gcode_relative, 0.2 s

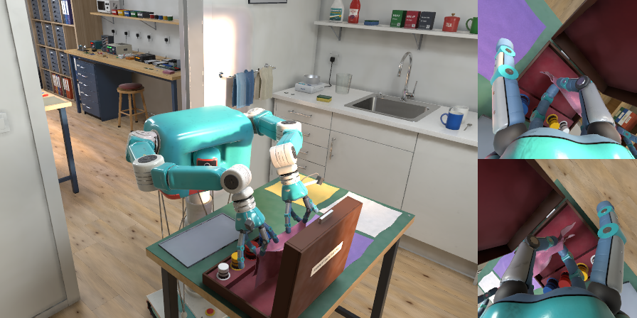R 692 -202 187, 42 10 -90, -88 -21 -43, 1, tips 0 -8 122, 76 0 122, 0 6 120, -76 0 122. L 642 7 188, 42 9 -91, 88 20 43, 0, tips 0 8 121, 81 0 120, 0 -6 120, -76 0 122. Base. Camera 1352 -756 847, -74 53 -41, 58 82 2

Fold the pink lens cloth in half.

T1 G91 G1 X-0.2 Y-0.4 Z23.0 A0.2 B-0.5 C0.0 S0.6
T2 G91 G1 X-0.2 Y-0.5 Z23.4 A0.2 B-0.5 C0.0 S0.0
